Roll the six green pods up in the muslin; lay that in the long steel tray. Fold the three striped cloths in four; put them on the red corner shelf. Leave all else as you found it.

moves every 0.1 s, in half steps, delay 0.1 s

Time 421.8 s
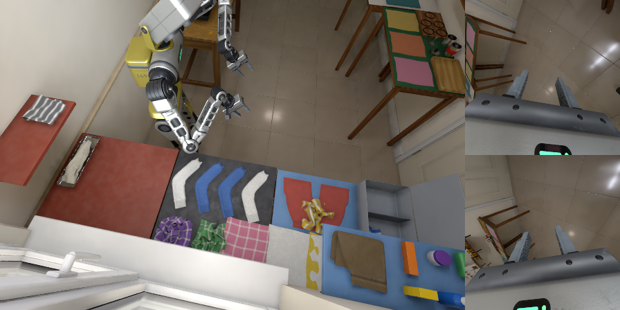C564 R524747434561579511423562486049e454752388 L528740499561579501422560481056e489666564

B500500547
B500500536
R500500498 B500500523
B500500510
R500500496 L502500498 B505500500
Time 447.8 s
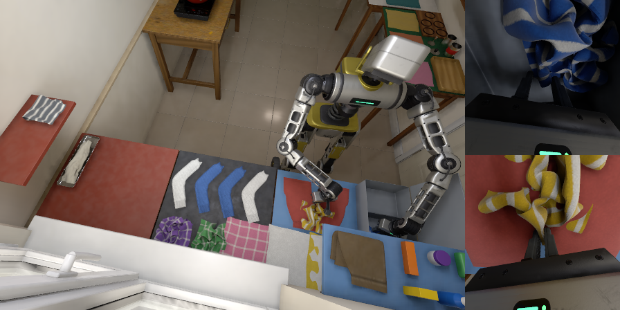C564 R620797323501600500400501492010e573740378 L693797285500600500413500549038e722706340

L500504500
hold
L500506500500500500493
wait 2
L500504500
L500504500500500500494
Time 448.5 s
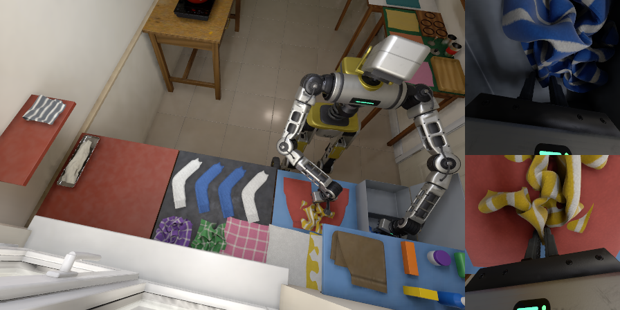C564 R620797323501600500400501492010e573740378 L693797284500600500413500549027e722707340

hold
hold
hold
L500506502500500498493
hold
L502504502502500500500
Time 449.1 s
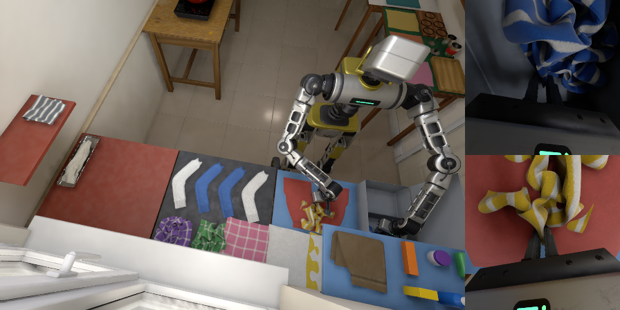C564 R620797323501600500400501492010e573740378 L693797284500600500413500549015e722706340

hold
L500506500500500500495
hold
hold
hold
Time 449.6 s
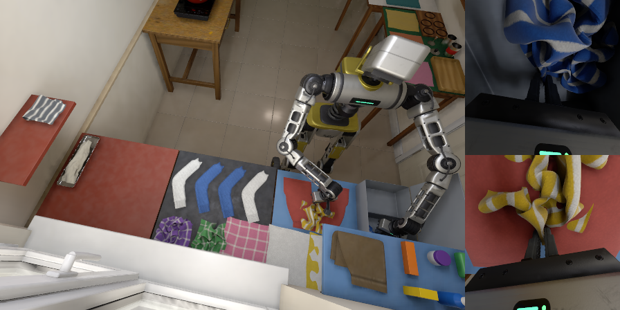C564 R620796323501600500400501492010e573740378 L693797284500600500413500549011e722707340

L502504502502500500496
hold
L500506500500500498503
hold
L500504502500500500495
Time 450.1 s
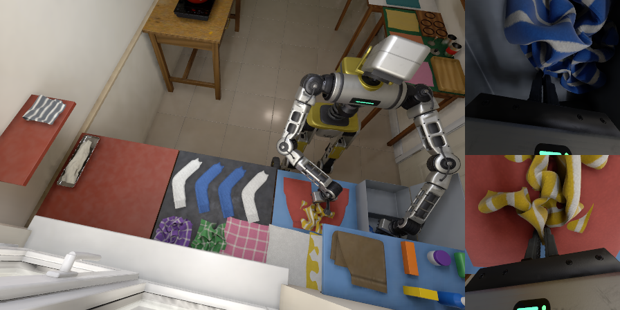C564 R620796323501600500400501492010e573740378 L693797284500600500413500549005e722707340

hold
L502506500
hold
hold
hold
R500490498 L500494502
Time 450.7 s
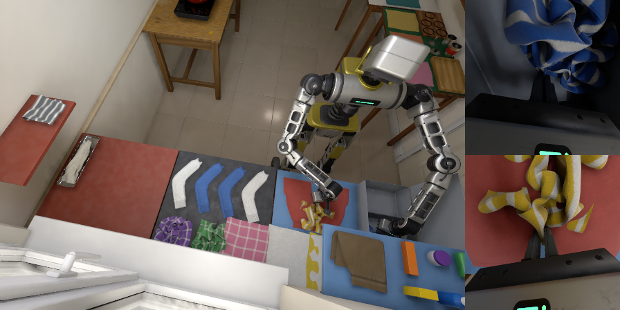C564 R620797323501600500400501492010e573740378 L693797284500600500413500549003e722707340

R500478498 L500482502
R500466496 L500468500
R500458496502500502500 L498458500
R500456496 L498454500
R500456496 L498456500
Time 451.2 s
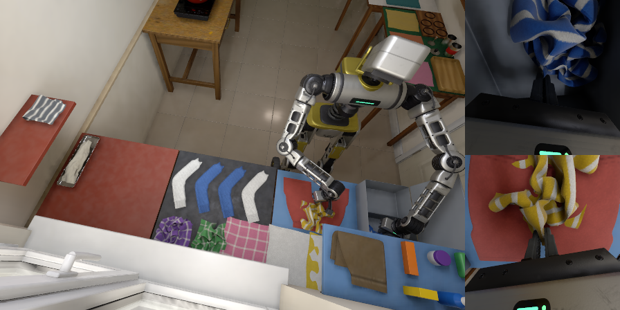C564 R620790322500600500400500492010e573739376 L693791285500600500413500549003e725702340

R500456496 L498456500
R500456496 L498456500
R500466498 L498466500
R500478498 L500478500
R500488498 L500490500e498488496
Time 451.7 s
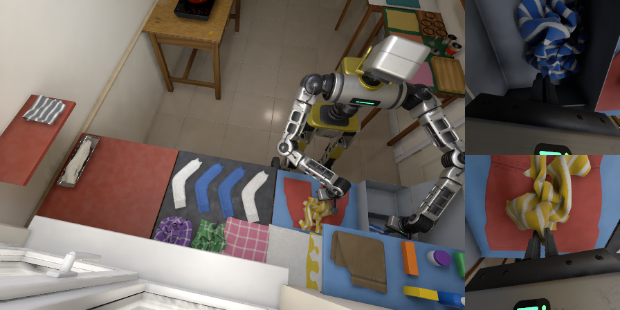C564 R620778321500600500400500492010e572736373 L692779285500600500413500549003e729696340

hold
hold
L500500500
hold
hold
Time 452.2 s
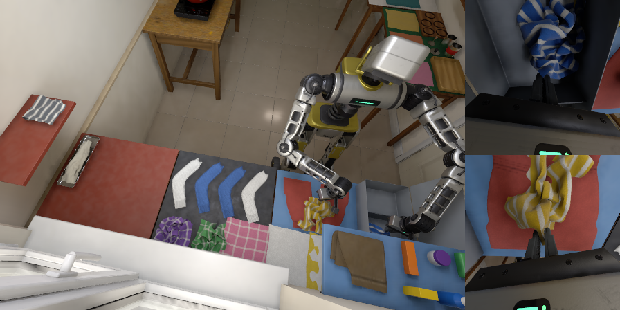C564 R620776321500600500400500492010e572735373 L692778285500600500413500549003e729694340

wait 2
R500490500496500500500 L500480500494500500500
R500476498490500501500 L498458498488500503500
R500462498486500499500 L496436498482502505500
R500456496484500499500 L494422496478502506500
R498454496484502501500 L494416496477500508500
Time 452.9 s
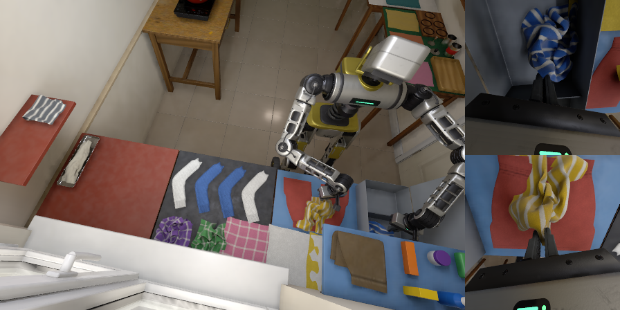C564 R620772321500600494400499492010e570735373 L692769284498600492413503549003e735689342

R498452496484502501500e477478494 L494416496475500508500e542456525
R500452496482500499500e471470490 L494416496475500508500e538458525
R500452496482500499500e475474492 L494416498477500508500e534464526
R500452498484500499500e479476492 L494416498476500506500
R498450498484500499500e477470490 L494414496474500506500
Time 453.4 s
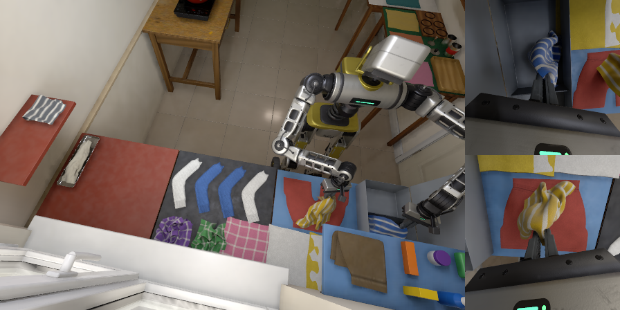C564 R620758320500597477400498493010e565729372 L690746284491594468413508548003e746678349

R500452498482500499500e479476493 L494414498475500508500
R500450500480500499500 L494414500475502510500
R500448502478500498500 L494412504473502512500
R500448502476500496500 L495410508471504514500
R502446506475498494500 L495406510471504516500
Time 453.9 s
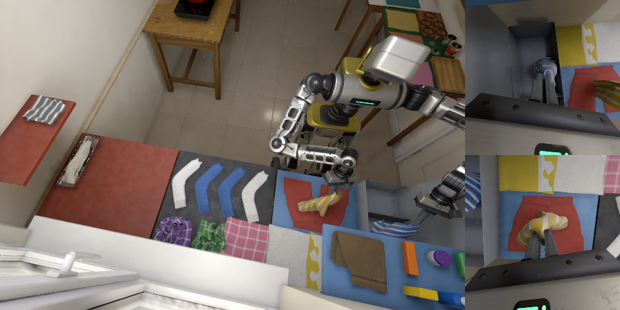C564 R620744320501591459400498493010e560724370 L688722284483583446412512546003e754672357

R502446506475498494500 L495402510469504518500
R501446508476498496500 L495394510465504517500e529492538
R503446510476498496500 L495382516463504517500e527492538
R503448512476496496500 L490382533465504521500e529494542
R505454510478490496500 L481400546469508520500e529502540
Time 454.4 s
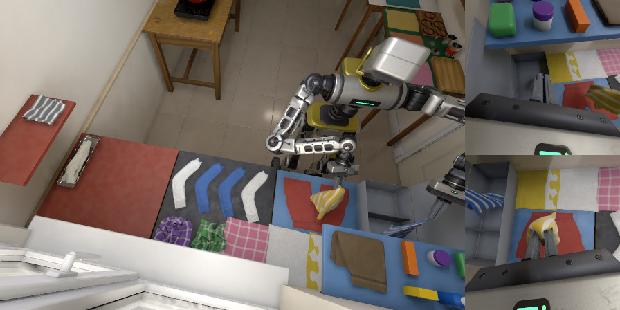C564 R620730320506579439400501492010e556721371 L686701286470565430413512547002e762672366

R505460508482484497500 L473412562475510520500
R505466510486480499500 L468442581485512519500
R504476506488480499500 L463478569493514517500
R502488500 L477492536
L491500511500502502500
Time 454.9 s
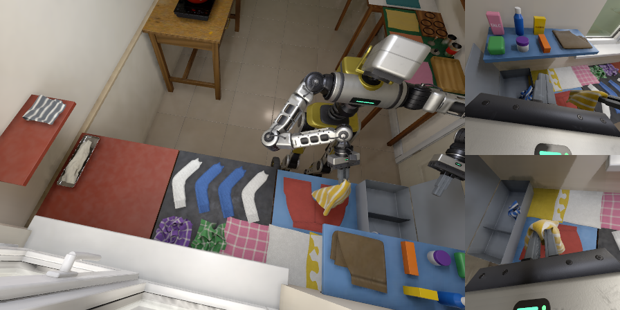C564 R621720323518568429403501477010e551719374 L679684302453544423416505554000e768673375

R502498500
hold
hold
L500500500
hold
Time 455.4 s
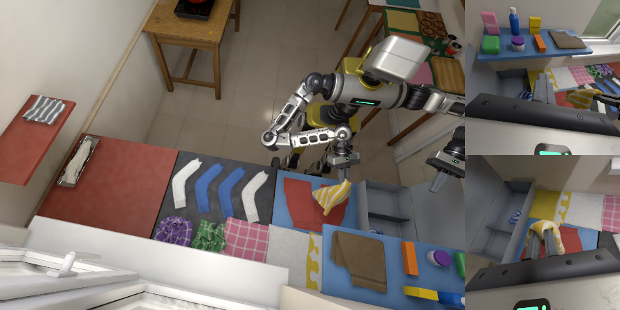C564 R621719323518568429403501476010e551719374 L677684304452544424416504555000e768674375

hold
hold
hold
hold
hold
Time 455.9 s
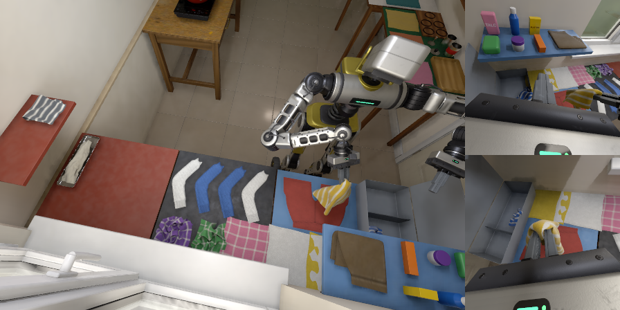C564 R621719323518568429403501476010e551719374 L677684304452544424416504555000e768674375

hold
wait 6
L502520496506500496510
L505542492513498489512
L509562485519498485500
L509574483523498482508
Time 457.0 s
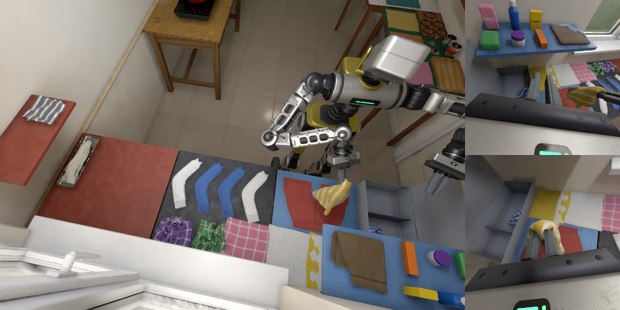C564 R621719323518568429403501476010e551719374 L678688303455549426416505554012e767674374

L511580481525498480500
L511582481527498480508
L511582483527498480500e476492468
L511580483524498478508e471488466
L513576483524498478500
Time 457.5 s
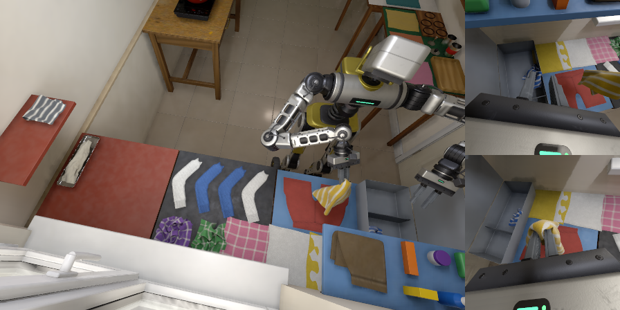C564 R621719323518568429403501476010e551719374 L681710298467573440417507555028e762673366

L513578483527498480508
L513580485527498480500
L511578485525498480508
L511576483525498480500
L513574485525500480504
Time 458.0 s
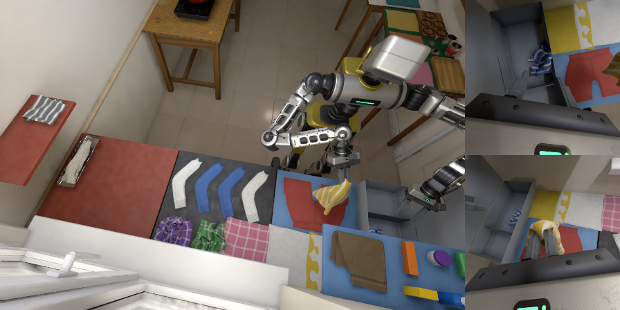C564 R621719323518568429403501476010e551719374 L684732293484590460417510556052e753674355

L509558489519500485500e460504469
L505538492513498489500e472504480
L504516496e485504489
L502506500
hold
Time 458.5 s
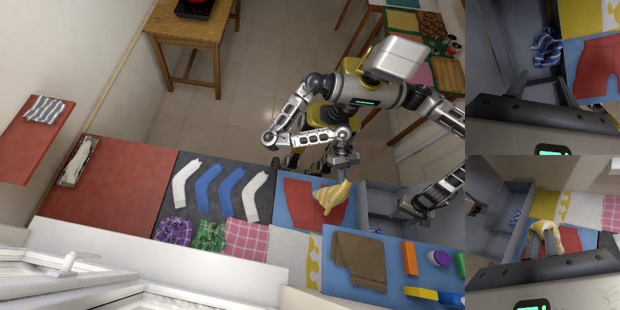C564 R621719323519568429403501476010e551719374 L686746290496597475418512557056e744676348

hold
hold
L502514498502506498500
L506532496506512498504
L508548493508518497500
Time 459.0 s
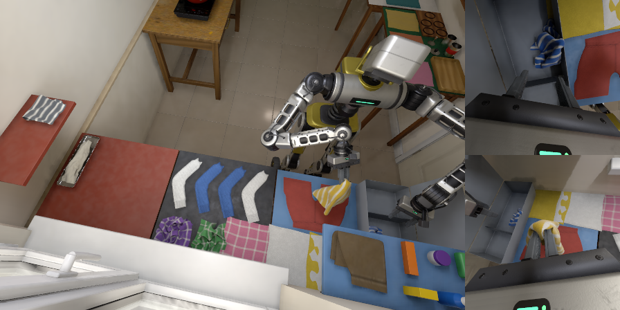C564 R621719323518568429403501476010e551719374 L687748290496597476420512559056e744677348

L510556493510522495506
L510560493510522495500
L510562493510524495500
L512562493510524495500
L510562493510522495504e475530486
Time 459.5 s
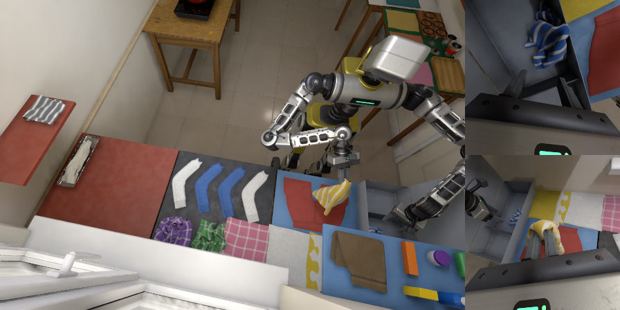C564 R621719323518568429403501476010e551719374 L689764288496599486435508576062e740685345

L510562493508520495500e473530486
L508562495508518495500e471534486
L504562498508512495500e469536488
L502562498508506497500e469536492
L500562498506504498500
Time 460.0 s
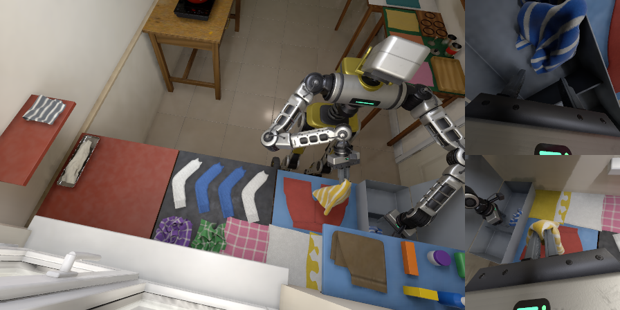C564 R621719323518568429403501476010e551719374 L691782287498600495448504585066e732694341

L500560498506504498500
L500548500506504498500
L500532500
L500514500
L500504500500500500500
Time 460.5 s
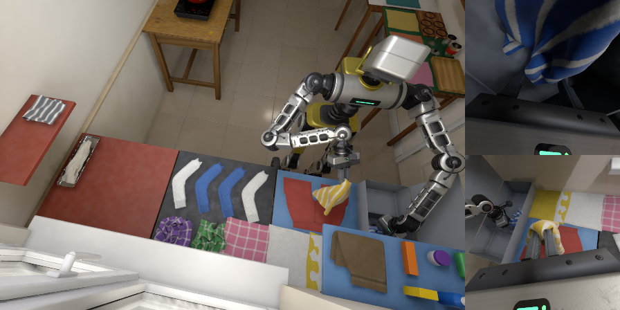C564 R621719323518568429403501476010e551719374 L691795287500600500451500587066e724704340

hold
hold
L498502498
L496504496500500500492
L496506496
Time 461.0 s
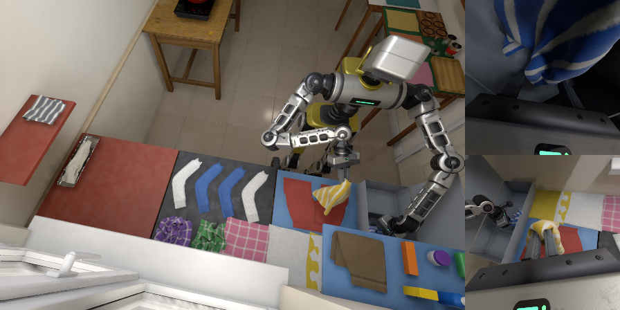C564 R621719323518568429403501476010e551719374 L691795286500600500451500587066e724704340

L496506498
hold
hold
L500500500500500500490
hold
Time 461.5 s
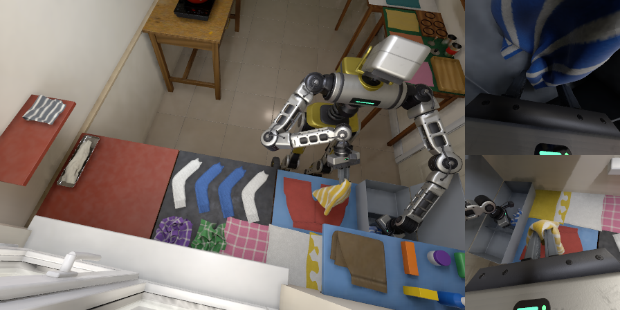C564 R621719323518568429403501476010e551719374 L690796286500600500451500587048e722705340

hold
hold
L500500500500500500490
hold
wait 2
L500500500500500500490
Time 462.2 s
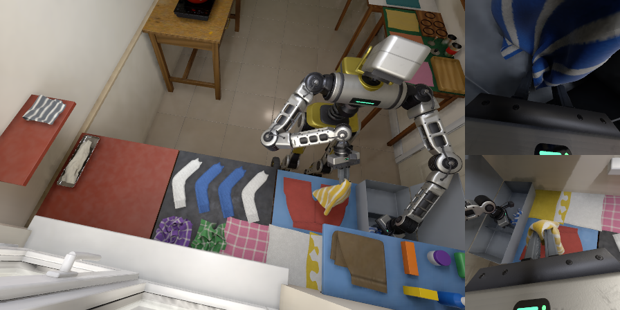C564 R621719323518568429403501476010e551719374 L690796286500600500451500587038e722705340

hold
hold
hold
L500500500500500500490
hold
hold
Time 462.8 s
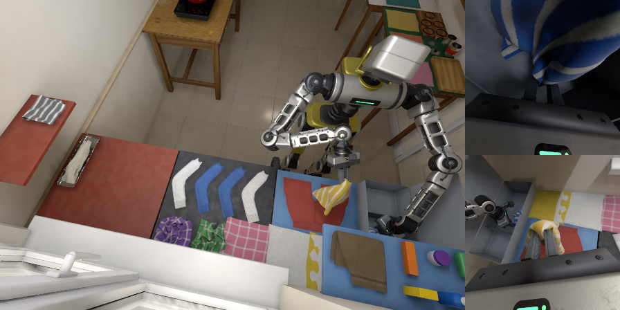C564 R621719323518568429403501476010e551719374 L690796286500600500451500587018e722705340

hold
L500500500500500500491
hold
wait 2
L500500500500500500495
hold
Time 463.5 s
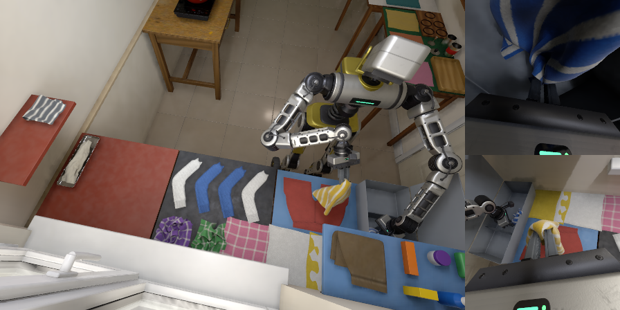C564 R621719323518568429403501476010e551719374 L690796286500600500451500587008e722705340

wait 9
L500498500
L500486500
L500470500498502500500
L498454498498504500500
L498444498498506500500
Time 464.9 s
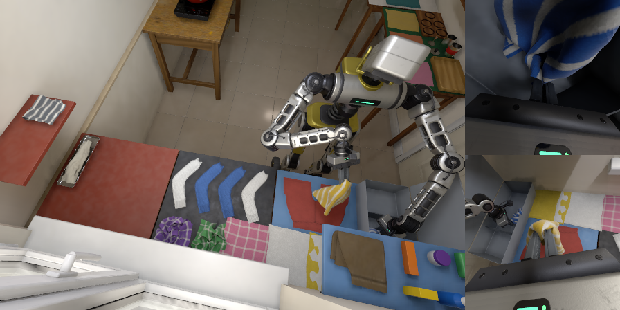C564 R621719322519568429403501476010e551719374 L690793286500600499451501587003e724703340

L496442498496506500500e522462500
L496442500496506502500e520456501
L496440500498506502500e518460503
L498440498498506500500
L496442498494508500500
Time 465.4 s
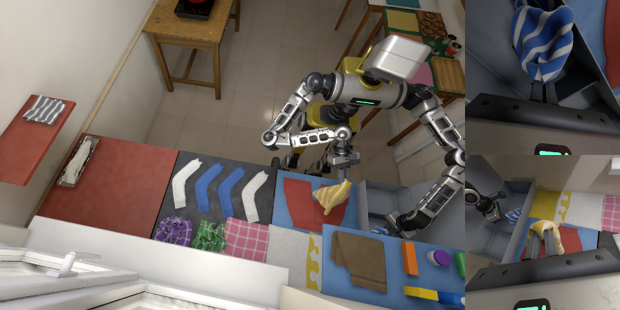C564 R621719323519568429403501476010e551719374 L689777286499600496456503590003e730693340

L496442498492510501500
L496440498488514501500
L498440498482516499500
L496440498480518499500
L494440500482520499500e525466516
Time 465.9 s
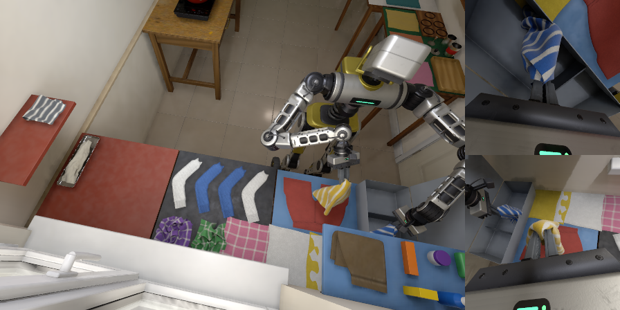C564 R621719323519568429403501476010e551719374 L688760285498599486467513593003e737684343

L494440500482518499500e525466518
L496440498480518501500e528472520
L496438498480518501500
L496438500482518499500
L496438500482518499500
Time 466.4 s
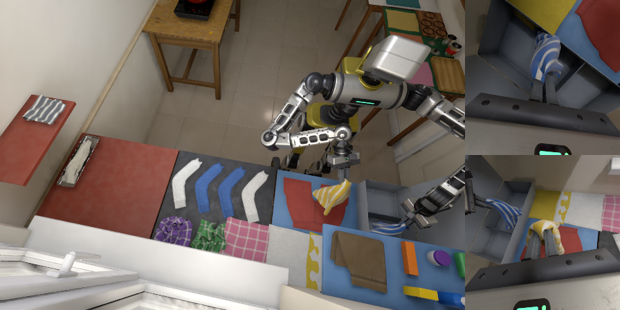C564 R621719322519568429403501476010e551719374 L687743285493595468484531594003e744676348

L496436498480518501500
L496440502480518501500
L496438502478518502500
L496440504478518502500
L496438506478518504500e526486528
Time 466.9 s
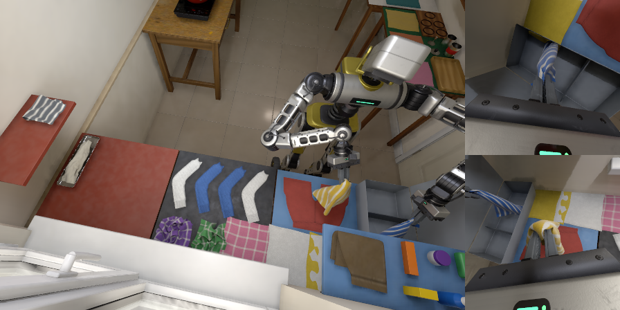C564 R621719322519568429403501476010e551719374 L686727285487587453500548588003e751672354

L497434508476516504500
L499430510476516504500
L499428510476518506500
L499422510472518506500
L499422512472516506500
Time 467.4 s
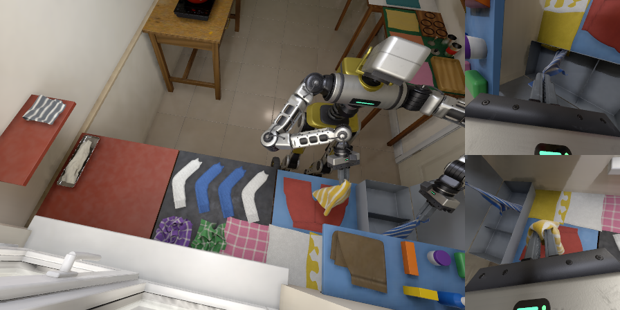C564 R621719322519568429403501476010e551719374 L685714286476576440512564576002e757671361

L497426510474516506490
L497432516474516504500
L496438522474516504500
L490434533474514506500
L487428547475510508500
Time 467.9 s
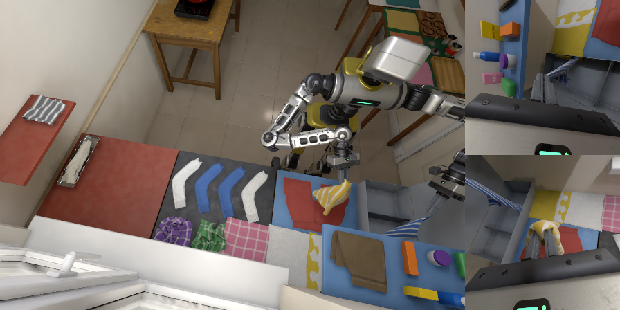C564 R621719322519568429403501476010e551719374 L684701290464563431521578560001e764672368

L486428557475508508500
L486476551486508505500e516506527
L490492523e507502514
Le502500504
L498500502498500500500
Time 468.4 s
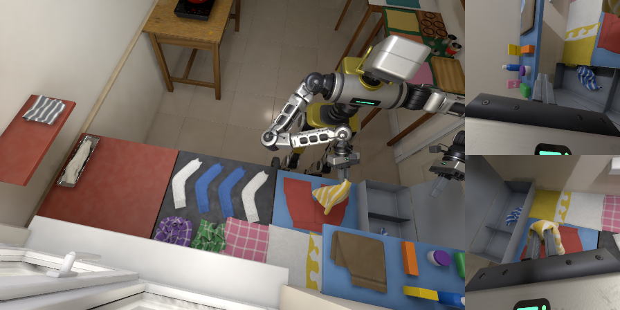C564 R621719322519568429403501476010e551719374 L680689301455549425521587545000e768673375

hold
hold
R500500500 L500500500
hold
hold
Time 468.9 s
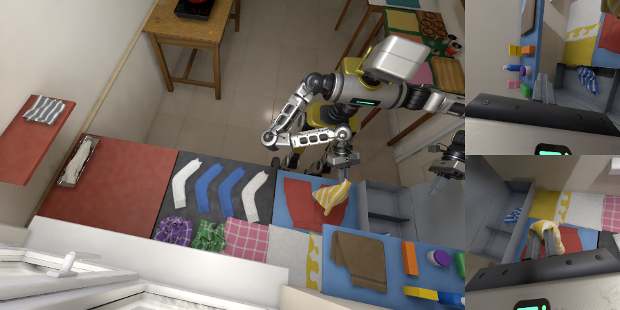C564 R621719323518568429403501476010e551719374 L680689302455548425521588544000e768673375

hold
hold
hold
hold
hold
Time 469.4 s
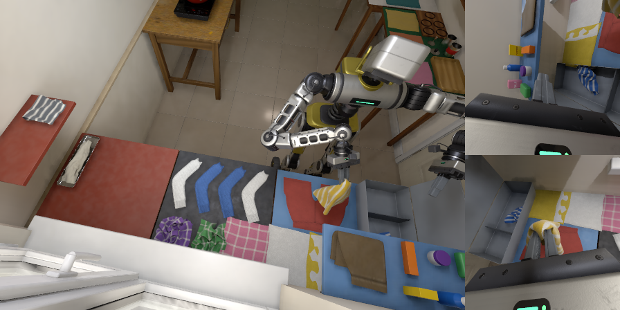C564 R621719323519568429403501476010e551719374 L680689302455548425521588544000e768673375

hold
hold
hold
hold
hold
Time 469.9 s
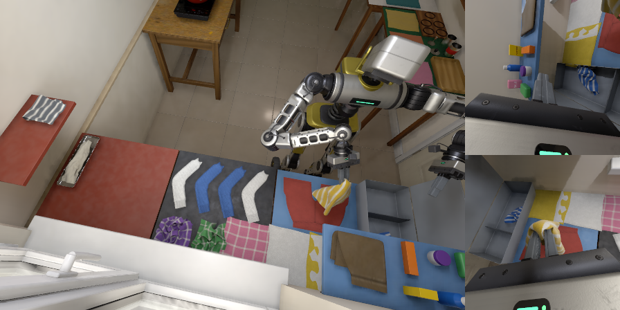C564 R621719323518568429403501476010e551719374 L680689302455548425521588544000e768673375

hold
hold
hold
L504518494506496498510
L507540487512492497512
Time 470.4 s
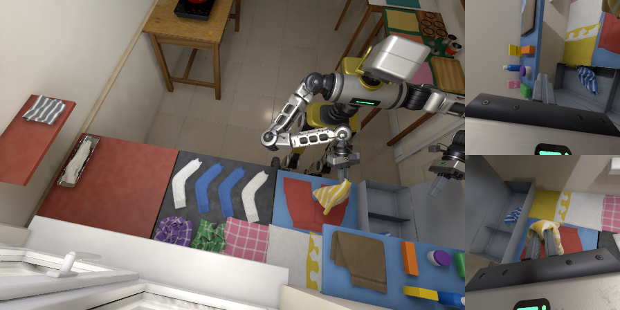C564 R621719323518568429403501476010e551719374 L680689301455549425521587544000e768673375

L510558479520488497500
L512570475526486494507
L512576475526484494500
L514578475525484492508
L514576475525484492500e476494468
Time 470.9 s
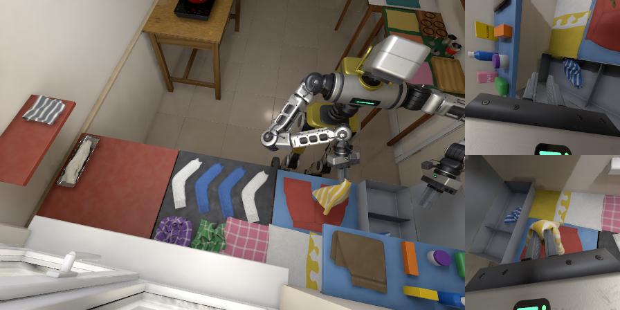C564 R621719323518568429403501476010e551719374 L683707295467566432517575564027e764674369

L514576477526484494507
L512574477526484494500
L512576477528484494508
L514574477528484494500
L514574477526486494507
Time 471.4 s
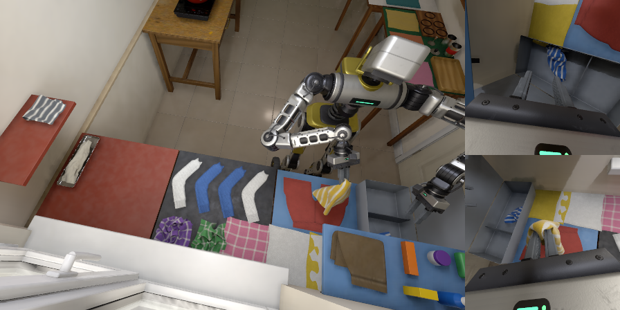C564 R621719323518568429403501476010e551719374 L687728289481583448510555583042e757674359

L512574479526486494500
L512574479526484494508e459512463
L512572477525484492500e455514463
L512570479523486492503e453518465
L511556485520488495500e464522475
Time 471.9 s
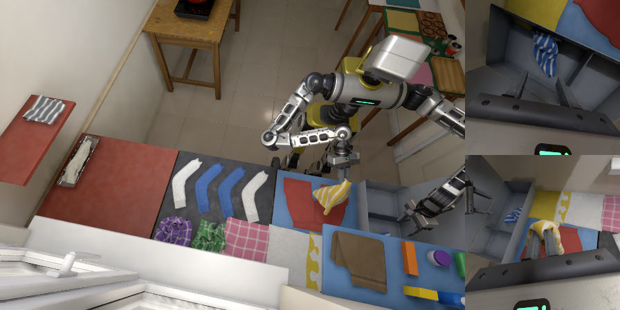C564 R621719323518568429403501476010e551719374 L690749282493595468500532595060e746678349

L507536489514492497500e475516484
L502516494506496500500
L500504498
hold
hold
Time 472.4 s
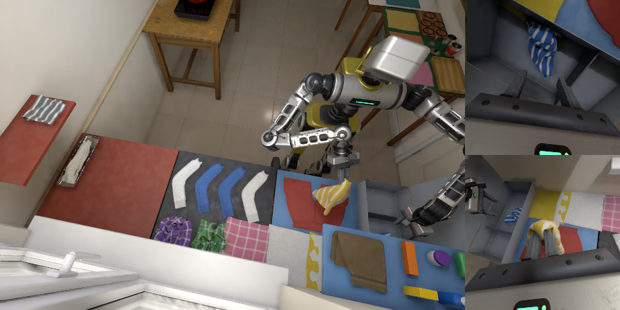C564 R621719323519568429403501476010e551719374 L691756280496597476495524597060e740682345

hold
L500500500
L498504500502502500509
L494520502506506502500
L486536503510510503517
L480552505516516503500
L476562506520520505517
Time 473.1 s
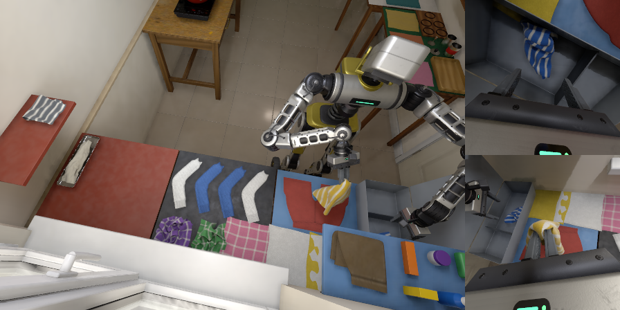C564 R621719323518568429403501476010e551719374 L690760281494598481499519598085e738685344

L476566506520520505500
L479560508518520505507
L482546505514516505500
L488530503510510503500
L494514502
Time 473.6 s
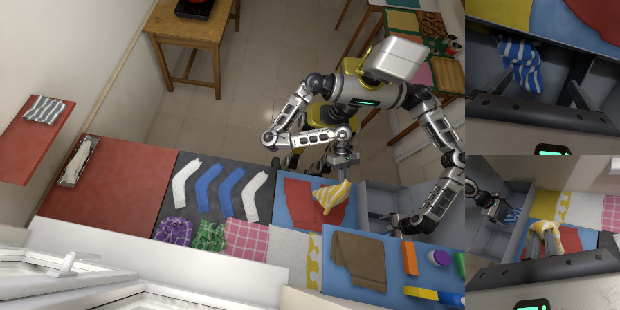C564 R621719323518568429403501476010e551719374 L684776283488599500517502599109e727697340

hold
hold
hold
hold
L500500504 B502500500
L501500510 B504500500
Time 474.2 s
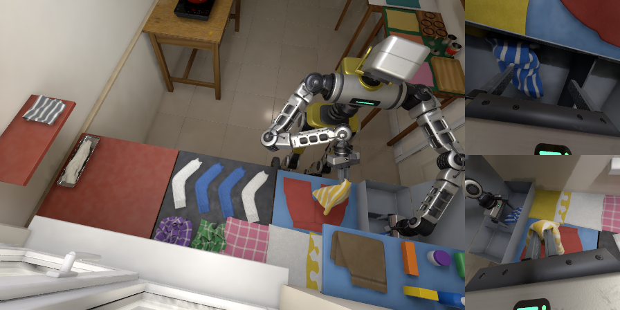C564 R621719323519568429403501476010e551719374 L683778283488599502519500598109e725698339

L503500514 B507500500
L505500518e516490503 B510500500
L504500522e518486505 B512500500
L504500524 B513500500
L504500528 B514500500
